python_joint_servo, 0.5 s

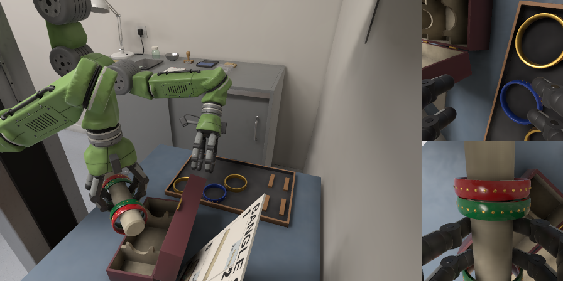R joints -12 -28 84 61 109 160 70, 441 -120 141, 0 -1 -100, 62 79 -1, 32, tips 18 -24 146, 18 24 145, -18 24 145, -18 -24 146. L joints 8 -8 70 35 81 -118 -41, 546 94 96, 7 -65 -75, -19 73 -65, 76, tips 18 46 147, 18 -46 147, -18 -46 147, -18 46 147. Torso joints 734. Base. Camera 770 -428 536, -30 79 -53, 94 35 -1
right.servo_j([-0.217, -0.497, 1.470, 1.067, 1.906, 2.786, 1.223])
right.gripper.move(0.032)
right.move_thumb(0.018, -0.024, 0.146)
right.move_index(0.018, 0.024, 0.145)
right.move_middle(-0.018, 0.024, 0.145)
right.move_ring(-0.018, -0.024, 0.146)
left.servo_j([0.134, -0.137, 1.222, 0.602, 1.418, -2.061, -0.712])
left.gripper.move(0.076)
left.move_thumb(0.018, 0.046, 0.147)
left.move_index(0.018, -0.046, 0.147)
left.move_middle(-0.018, -0.046, 0.147)
left.move_ring(-0.018, 0.046, 0.147)
torso.move(0.734)
base.move(0.000, 0.000, 0.000)

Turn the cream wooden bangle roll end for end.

right.servo_j([-0.216, -0.490, 1.459, 1.077, 1.885, 2.812, 1.903])
right.gripper.move(0.018)
right.move_thumb(0.018, 0.005, 0.133)
right.move_index(0.018, -0.019, 0.121)
right.move_middle(-0.018, -0.019, 0.120)
right.move_ring(-0.018, 0.018, 0.124)
left.servo_j([0.021, 0.105, 1.112, 0.511, 1.046, -2.063, -0.570])
left.move_index(0.018, -0.047, 0.147)
